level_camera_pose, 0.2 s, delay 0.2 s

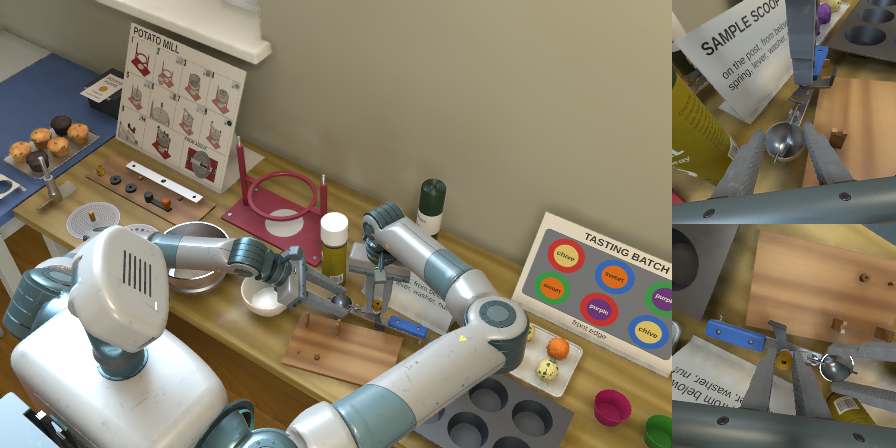R 103 1235 937, 0 100 -1, -97 0 25, 22. L 20 1275 974, 77 64 4, 5 0 -100, 52. Base. Camera 1317, 1 72 69, 100 -1 0
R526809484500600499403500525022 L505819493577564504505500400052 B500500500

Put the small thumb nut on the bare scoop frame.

R526810484500600499441500581016 L505819494577564504505500400046
